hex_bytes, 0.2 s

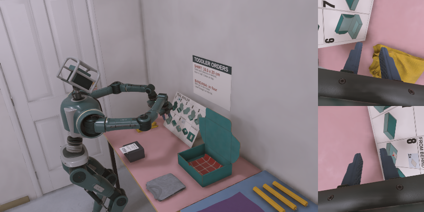R -11 889 1779, 9 92 39, 86 -27 43, 33. L -71 892 1895, 24 96 11, -86 26 -45, 32. Base. Camera 1055, -3 41 91, 100 8 0

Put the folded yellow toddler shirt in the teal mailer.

8357E080B7ED7D57FDB447C68217F7808835800B58800800800
